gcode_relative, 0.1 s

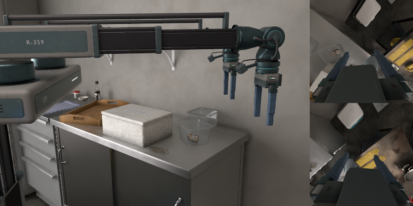R 794 -170 309, 0 0 -100, 0 -100 0, 80. L 794 170 309, 0 0 -100, 0 -100 0, 80. Camera 423 -972 563, 5 97 -24, 100 -5 -2

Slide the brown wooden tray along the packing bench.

T1 G91 G1 X0.0 Y0.1 Z0.0
T2 G91 G1 X0.1 Y-0.1 Z0.0
